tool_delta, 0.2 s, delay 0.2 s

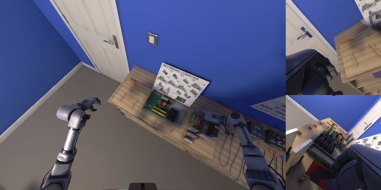R 498 817 138, -9 99 6, -87 -11 49, 6, tips 14 38 124, 22 59 125, 5 59 125, -12 41 57, -27 38 53. L -342 680 213, 0 100 0, -26 0 -96, 32, tips 15 -23 124, 23 -71 125, 5 -70 125, -11 -40 66, -27 -38 59. Base. Head 0 66. Camera 926, 0 91 41, 100 0 0

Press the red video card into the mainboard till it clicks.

R500545438500500500494t507540476i498478490m500478488r500502498l500501498 L500500500t501500500i500500500m500499500r500500500l500500500 B500500500
